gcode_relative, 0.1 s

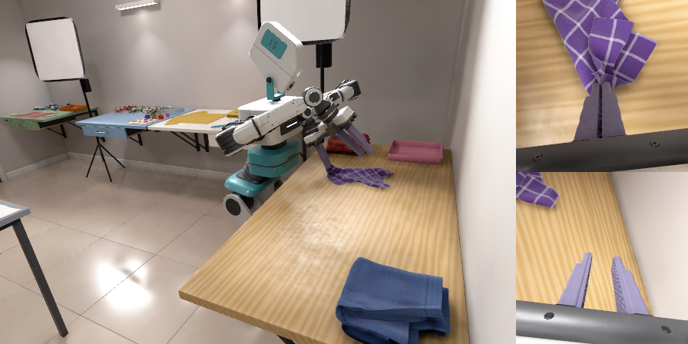R 567 -260 999, 58 33 -74, 80 -35 48, 30. L 339 -26 825, 43 3 -90, 9 -100 1, 2. Base. Camera 862 -1292 1369, -54 75 -38, 83 56 -8

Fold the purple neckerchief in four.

T2 G91 G1 X-2.5 Y-0.6 Z-4.6 A0.1 B0.3 C0.0 S2.3
